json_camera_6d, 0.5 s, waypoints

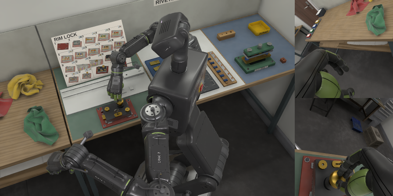R -149 3 1640, 1 65 76, -16 75 -64, 7, tips 15 34 124, 23 55 123, 6 58 124, -10 40 66, -21 39 59. L -316 272 1178, 2 64 77, 92 29 -27, 36, tips 15 -21 125, 24 -72 126, 6 -72 126, -10 -40 66, -22 -39 60. Base. Camera 2169, -2 -65 -76
{"right": {"position": [-0.149, 0.003, 1.640], "rotation": [0.987, 0.114, -0.110, -0.158, 0.748, -0.645], "gripper": 0.007, "thumb": [0.015, 0.034, 0.124], "index": [0.023, 0.055, 0.123], "middle": [0.006, 0.058, 0.124], "ring": [-0.010, 0.040, 0.066], "little": [-0.021, 0.039, 0.059]}, "left": {"position": [-0.316, 0.272, 1.178], "rotation": [0.393, -0.711, 0.582, 0.919, 0.291, -0.266], "gripper": 0.036, "thumb": [0.015, -0.021, 0.125], "index": [0.024, -0.072, 0.126], "middle": [0.006, -0.072, 0.126], "ring": [-0.010, -0.040, 0.066], "little": [-0.022, -0.039, 0.060]}, "base": [0.000, 0.000, 0.000]}

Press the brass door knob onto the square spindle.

{"right": {"position": [-0.146, 0.013, 1.657], "rotation": [0.987, 0.108, -0.117, -0.158, 0.759, -0.632], "gripper": 0.020, "thumb": [0.015, 0.033, 0.125], "index": [0.025, 0.072, 0.129], "middle": [0.007, 0.065, 0.128], "ring": [-0.010, 0.041, 0.066], "little": [-0.021, 0.039, 0.059]}, "left": {"position": [-0.317, 0.272, 1.179], "rotation": [0.393, -0.711, 0.583, 0.919, 0.289, -0.267], "gripper": 0.036, "thumb": [0.015, -0.021, 0.125], "index": [0.024, -0.072, 0.126], "middle": [0.006, -0.072, 0.126], "ring": [-0.010, -0.040, 0.065], "little": [-0.021, -0.039, 0.059]}, "base": [0.000, 0.000, 0.000]}
